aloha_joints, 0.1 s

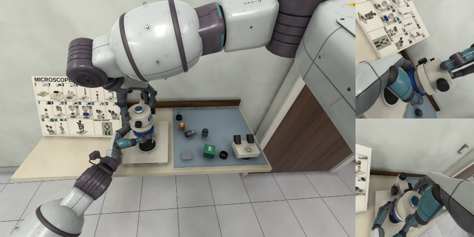R joints 134 9 -104 102 73 -101 132, 686 121 984, 1 0 -100, 75 -66 1, 84, tips 22 6 153, 34 111 154, 9 111 154. L joints 28 38 -22 123 -4 -23 135, 680 125 868, 52 -85 -2, -84 -52 16, 86, tips 20 -11 156, 34 -114 157, 9 -121 155. Torso joints 394. Base. Head -3 43. Camera 232 -4 1350, 73 -4 -68, -5 -100 0
[0.493, 0.662, -0.381, 2.144, -0.073, -0.410, 2.359, 0.72, 0.020, -0.011, 0.156, 0.034, -0.114, 0.157, 0.009, -0.121, 0.155, 2.345, 0.150, -1.808, 1.772, 1.283, -1.770, 2.296, 0.71, 0.022, 0.006, 0.153, 0.034, 0.111, 0.154, 0.009, 0.111, 0.154, 0.394, 0.000, 0.000, 0.000, -0.052, 0.747]

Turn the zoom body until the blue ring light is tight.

[0.492, 0.661, -0.382, 2.143, -0.073, -0.411, 2.359, 0.59, 0.022, -0.020, 0.156, 0.033, -0.105, 0.158, 0.009, -0.120, 0.155, 2.368, 0.220, -1.816, 1.859, 1.186, -1.620, 2.059, 0.77, 0.021, 0.001, 0.153, 0.034, 0.116, 0.154, 0.009, 0.116, 0.154, 0.395, 0.000, 0.000, 0.000, -0.051, 0.747]
